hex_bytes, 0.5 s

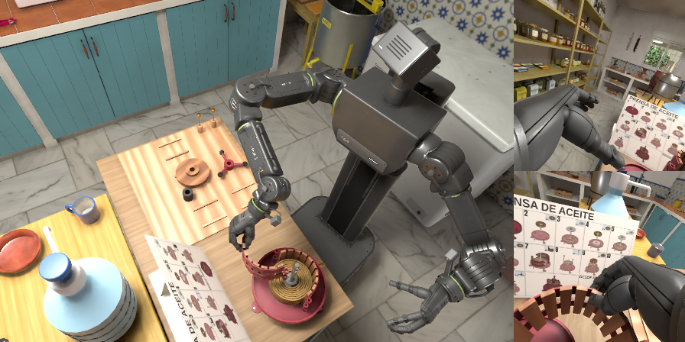R 22 936 407, 12 91 -40, -99 8 -11, 3, tips 13 31 104, 20 47 105, 6 46 105, -9 36 47, -18 35 43. L 366 813 225, -85 49 20, 29 12 95, 81, tips 13 10 103, 18 -89 104, 3 -89 105, -11 -90 102, -24 -88 86. Base. Camera 1960, 5 81 58, 100 -6 0

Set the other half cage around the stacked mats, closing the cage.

A5668A9497F080683DFFF8008008008008008008008008008008008008008008007FD7FE7FE800800800000800800800800800800800800800800800800800800800800800800
